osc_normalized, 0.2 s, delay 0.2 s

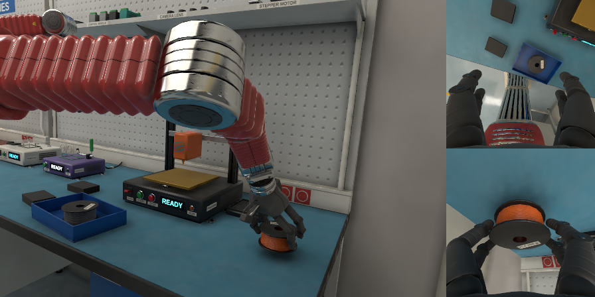R 422 -702 908, 42 -27 -87, 55 84 0, 88, tips 19 -53 147, 18 51 147, -18 50 147, -18 -53 147. L 471 -30 1184, 0 0 -100, 0 -100 0, 126, tips 18 74 147, 18 -74 147, -18 -74 147, -18 74 147. Camera -307 -698 1226, 97 20 -15, 21 -98 6

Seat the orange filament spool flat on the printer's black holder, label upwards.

[0.000, -0.004, 0.015, 0.000, 0.000, 0.000, -0.15, 0.000, 0.000, 0.000, 0.000, 0.000, 0.000, 0.000, 0.000, 0.000, 0.000, 0.000, 0.000, 0.000, 0.000, 0.000, 0.000, 0.000, 0.000, -1.00, 0.000, 0.000, 0.000, 0.000, 0.000, 0.000, 0.000, 0.000, 0.000, 0.000, 0.000, 0.000]
